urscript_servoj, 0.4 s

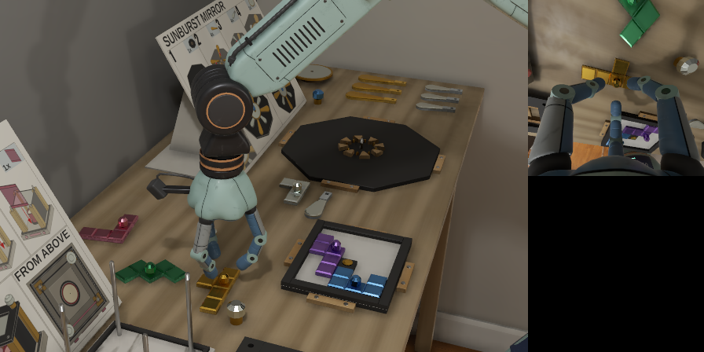R joints -11 42 81 -3 48 134, 558 110 50, 1 -1 -100, -52 -86 0, 38, tips 0 -27 147, 23 13 147, -24 14 147. Torso joints 249. Base. Camera 484 994 671, 2 -88 -48, -100 -2 1
servoj([-0.1901, 0.7258, 1.4077, -0.0520, 0.8432, 2.3342])
rq_move(187)
set_thumb([0.000, -0.027, 0.147])
set_index([0.023, 0.013, 0.147])
set_middle([-0.024, 0.014, 0.147])
set_torso([0.249])
set_base([0.000, 0.000, 0.0000])

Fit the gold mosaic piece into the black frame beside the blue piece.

servoj([-0.1862, 0.7629, 1.4105, -0.0536, 0.8034, 2.3328])
rq_move(219)
set_thumb([0.000, -0.016, 0.147])
set_index([0.015, 0.008, 0.147])
set_middle([-0.017, 0.009, 0.147])
